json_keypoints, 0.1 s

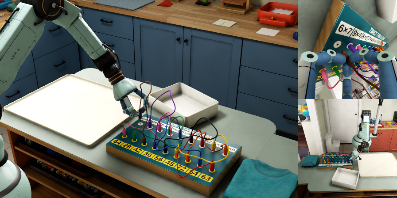R 473 -219 881, -1 -64 -76, 2 -76 64, 10, tips 0 -12 129, 12 6 130, -12 6 130. Base. Camera -552 -984 1669, 71 50 -49, 57 -82 -2
{"arm": {"points": [474.0, -141.5, 972.8, 472.3, -207.4, 871.5, 472.8, -230.3, 890.8], "thumb": [0.0, -11.9, 129.4], "index": [12.3, 5.8, 130.2], "middle": [-12.1, 5.7, 130.2]}, "base": [0.0, 0.0, 0.000]}

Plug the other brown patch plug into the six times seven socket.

{"arm": {"points": [475.1, -140.3, 970.9, 474.4, -210.0, 872.7, 474.6, -225.3, 885.6], "thumb": [0.0, -11.3, 129.5], "index": [0.4, 3.7, 122.2], "middle": [-0.1, 3.7, 122.2]}, "base": [-0.1, -0.1, 0.000]}
